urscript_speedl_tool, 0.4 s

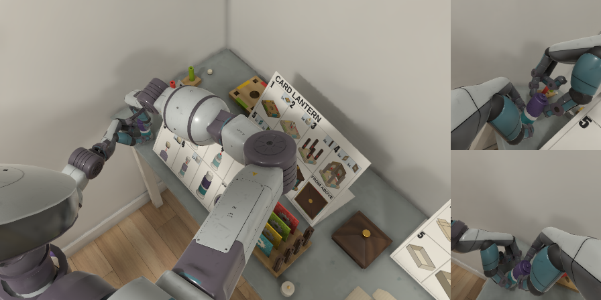R -289 1091 809, 1 100 1, -62 0 79, 17, tips 22 31 153, 24 82 154, 9 54 89. L -297 1157 803, 80 50 32, 37 0 -93, 15, tips 22 -34 153, 23 -83 154, 9 -56 79. Base. Camera 1191, 0 85 53, 100 0 0

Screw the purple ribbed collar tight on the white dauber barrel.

speedl(in_tool([0.003, 0.001, 0.000, 0.01, 0.02, 0.83]), a=5) # right
rq_move(253) # right
set_thumb([0.001, -0.001, 0.001]) # right
set_index([-0.001, 0.001, 0.001]) # right
set_middle([0.000, 0.000, -0.014]) # right
speedl(in_tool([0.000, 0.000, 0.000, 0.00, 0.00, 0.00]), a=5) # left
rq_move(255) # left
set_thumb([0.000, 0.000, 0.000]) # left
set_index([0.000, 0.000, 0.000]) # left
set_middle([0.000, 0.000, 0.000]) # left
set_base([0.000, 0.000, 0.000])
